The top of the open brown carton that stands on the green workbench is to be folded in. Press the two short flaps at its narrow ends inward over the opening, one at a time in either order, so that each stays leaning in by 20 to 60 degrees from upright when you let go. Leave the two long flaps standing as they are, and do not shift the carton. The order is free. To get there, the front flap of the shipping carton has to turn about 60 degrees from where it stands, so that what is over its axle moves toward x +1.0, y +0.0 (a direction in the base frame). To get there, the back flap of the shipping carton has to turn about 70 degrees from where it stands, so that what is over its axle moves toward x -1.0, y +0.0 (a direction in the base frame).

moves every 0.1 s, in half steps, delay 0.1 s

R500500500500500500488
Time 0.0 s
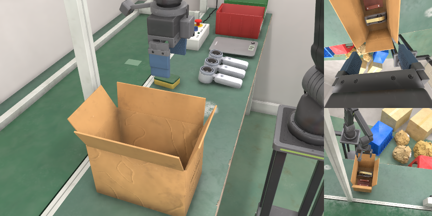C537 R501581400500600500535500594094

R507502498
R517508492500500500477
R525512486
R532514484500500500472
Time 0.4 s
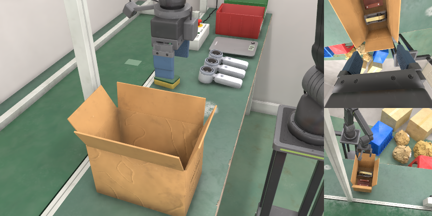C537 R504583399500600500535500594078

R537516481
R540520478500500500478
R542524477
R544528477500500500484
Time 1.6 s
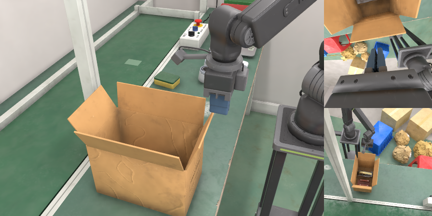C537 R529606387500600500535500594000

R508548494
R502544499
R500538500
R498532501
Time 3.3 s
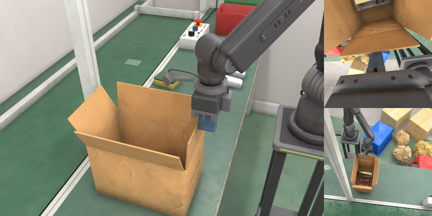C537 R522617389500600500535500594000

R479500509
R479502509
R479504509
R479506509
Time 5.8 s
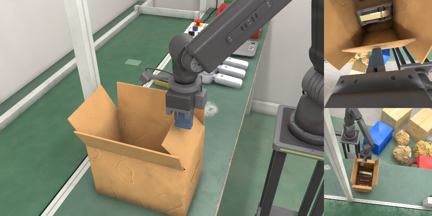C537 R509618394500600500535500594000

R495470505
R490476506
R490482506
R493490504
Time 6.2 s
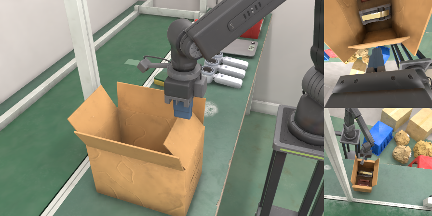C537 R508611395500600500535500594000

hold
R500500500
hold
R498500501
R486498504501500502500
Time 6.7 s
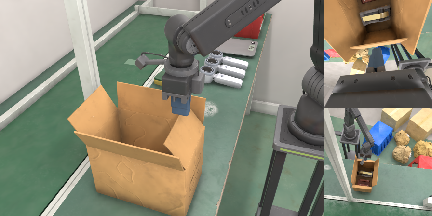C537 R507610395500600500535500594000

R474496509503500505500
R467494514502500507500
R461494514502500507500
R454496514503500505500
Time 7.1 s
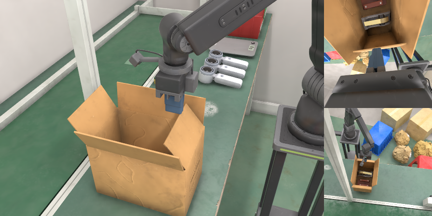C537 R503609397497600501535500594000

R451498517503500505500
R444496521502500507500
R437492526502500507500
R433492525502500507500
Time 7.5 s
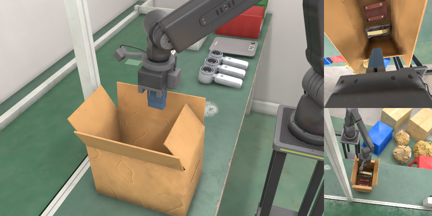C537 R492608400493600503535500594000

R433494523502500507500
R431498522503500505500
R431500524503500505500
R429498523502500507500
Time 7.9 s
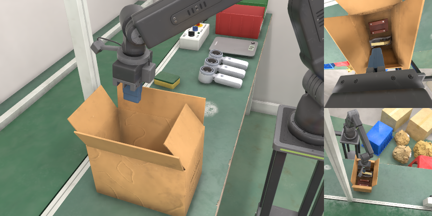C537 R477607406489599504535500594000

R428496525502500507500
R428496525502500507500
R429498523502500507500
R431498524502500507500
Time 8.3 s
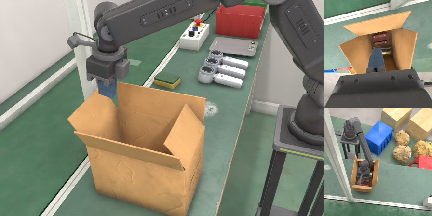C537 R459606412484599506535500594000

R433500523502500507500
R436502519
R437506515
R447520512
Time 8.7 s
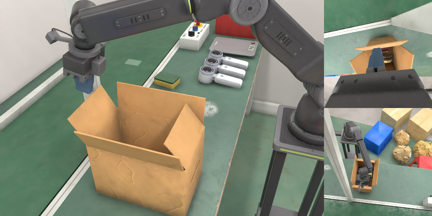C537 R445606416481598507535500594000

R460532509
R477538506
R491540502
R500538500
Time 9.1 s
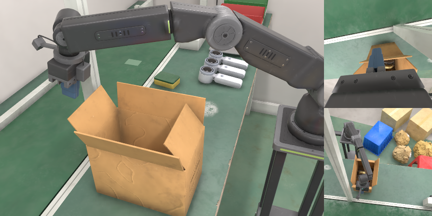C537 R438612418481598507535500594000

R502532501
R502518501
hold
hold
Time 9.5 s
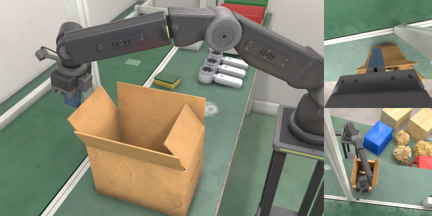C537 R438619418481598507535500594000

R509498496
R519498493
R519496493499500498500
R517494492499500496500
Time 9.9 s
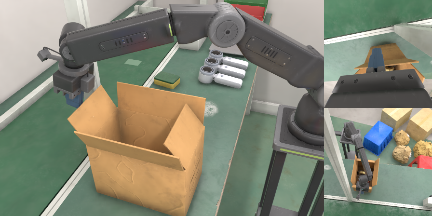C537 R440619417481598507535500594000

R519494491498500493500
R522494490496500493500
R526494491496500491500
R527496491498500491500
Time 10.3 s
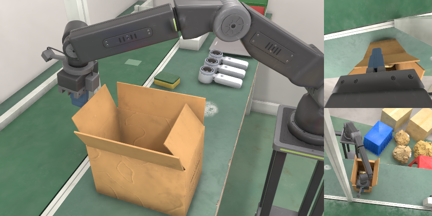C537 R445617415486599505535500594000

R529498492496500491500
R530500490496500491500
R528502489496500491500
R524502490496500493500
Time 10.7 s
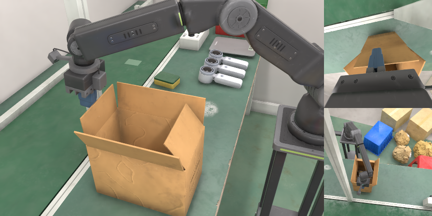C537 R450617413492600503535500594000

R521504491498500493500
R521506491498500493500
R521508493498500493500
R519508493498500493500
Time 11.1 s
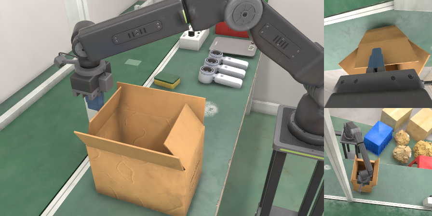C537 R456618411498600501535500594000

R519512491
R519514493
R516514494
R512512493
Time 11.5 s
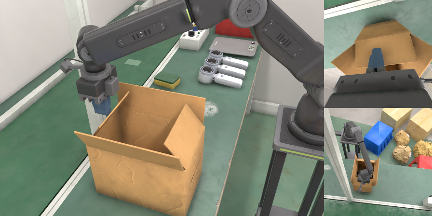C537 R459620410500600500535500594000

R514512496
R513512498
R511512497
R509512498
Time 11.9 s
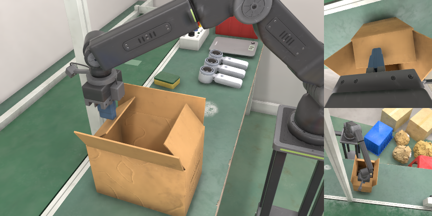C537 R462623409500600500535500594000

R507510498
R504508499
hold
hold
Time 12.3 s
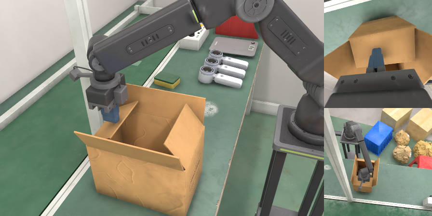C537 R464625408500600500535500594000

hold
R498492501
R493482502
R493472504
R493466502
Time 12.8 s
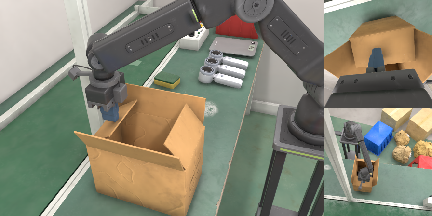C537 R463623409500600500535500594000

R498460501
R502458501
R506454500
R509452498500500500520
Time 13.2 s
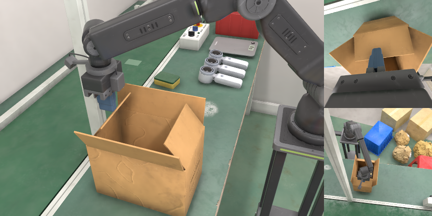C537 R463615409500600500535500594000

R513452499
R517452499500500500540
R520454497500500500540
R521456498500500500540
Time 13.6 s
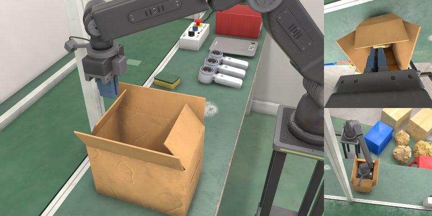C537 R465605409500600500535500594010

R524458496500500500540
R524460496500500500540
R523464494501500498540
R521470493501500498540
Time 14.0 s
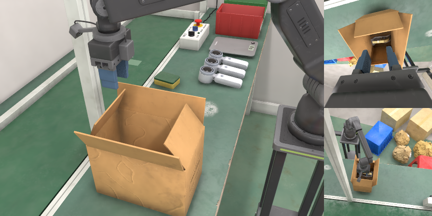C537 R470595408500600500535500594046

R518476495500500500539
R513480498
R508488500
hold
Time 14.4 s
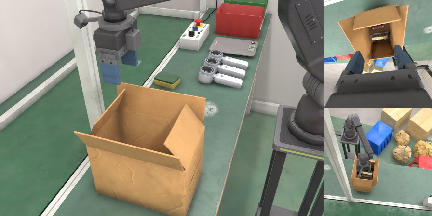C537 R474589407500600500535500594087

R500500500
hold
hold
hold
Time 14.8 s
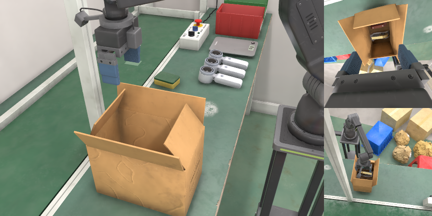C537 R475589407500600500535500594094

hold
hold
hold
hold
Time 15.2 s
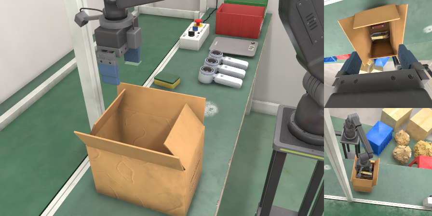C537 R475589407500600500535500594094

hold
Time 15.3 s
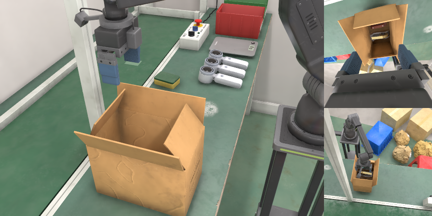C537 R475589407500600500535500594094

hold
hold
hold
hold
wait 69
done
